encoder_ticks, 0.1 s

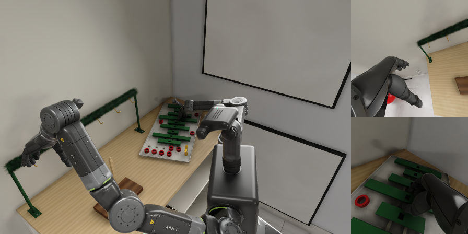R joints 92 101 -99 92 48 -55 109, 387 -718 26, 42 0 -91, -1 -100 0, 21, tips 15 21 125, 15 72 125, 6 43 75, -10 40 66, -22 39 60. L joints 125 15 -47 43 53 -110 18, 594 202 479, 0 0 -100, -100 0 0, 96, tips 15 12 123, 21 -106 124, 4 -106 125, -13 -107 122, -28 -104 102. Torso joints 215. Base. Camera 90 654 1031, 18 -79 -58, -98 -21 -2
3094,3192,923,3099,2594,1426,3290,21,15,21,125,15,72,125,6,43,75,-10,40,66,-22,39,60,3474,2217,1512,2533,2647,801,2252,96,15,12,123,21,-106,124,4,-106,125,-13,-107,122,-28,-104,102,215,0,0,2048

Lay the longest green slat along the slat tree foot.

3088,3189,915,3097,2588,1435,3302,21,14,21,124,15,72,125,6,44,75,-10,40,66,-22,39,60,3474,2217,1512,2532,2647,801,2252,96,15,12,123,21,-106,124,4,-106,125,-13,-107,122,-28,-104,102,215,0,0,2048
